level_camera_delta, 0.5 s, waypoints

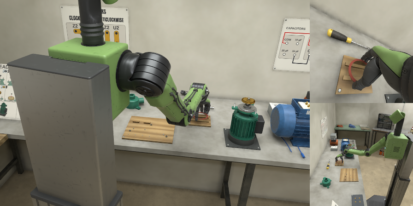R 259 738 1297, 0 100 0, 49 0 87, 82, tips 15 1 124, 21 99 126, 4 97 125, -12 93 122. Base. Camera 767, 1 46 89, 100 -2 0

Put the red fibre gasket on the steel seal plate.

R500468500500500500485t500506501i500500500m500493500r500500500 B500500500
